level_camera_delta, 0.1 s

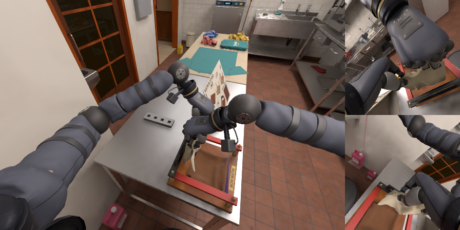R 69 423 274, 0 100 0, -93 0 37, 0, tips 14 37 125, 17 51 125, 7 45 63, -10 43 56, -22 42 51. L 111 423 372, 1 100 0, -93 1 37, 0, tips 15 -37 125, 17 -52 126, 6 -45 62, -10 -43 56, -22 -41 51. Base. Head 14 45. Camera 692, 0 71 71, 100 0 0

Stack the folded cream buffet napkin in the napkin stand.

R500527500500500500500t503524491i504478490m500500500r500500500l500500500 L500527500500500500500t502476490i503523490m500500500r500500500l501501501 B500500500
